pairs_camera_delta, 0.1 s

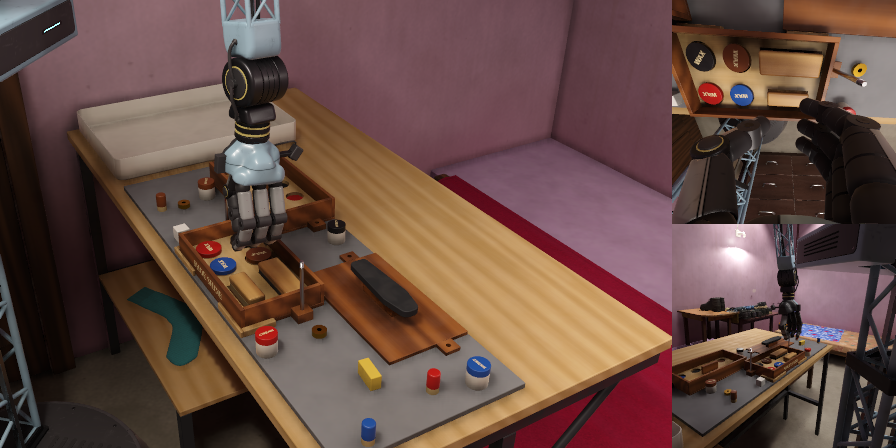R -161 9 1408, -10 89 45, 52 44 -74, 36, tips 0 -31 176, 30 29 178, 0 28 178, -30 29 178. Camera 891, 2 -86 -51

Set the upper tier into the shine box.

position x=-1 y=-17 z=-1 rotation rx=+2.7 ry=-16.1 rz=-9.0 grip=+1 thumb thumb_x=+0 thumb_y=+1 thumb_z=+0 index index_x=+0 index_y=-1 index_z=+0 middle middle_x=+0 middle_y=-1 middle_z=+0 ring ring_x=+0 ring_y=+0 ring_z=+0
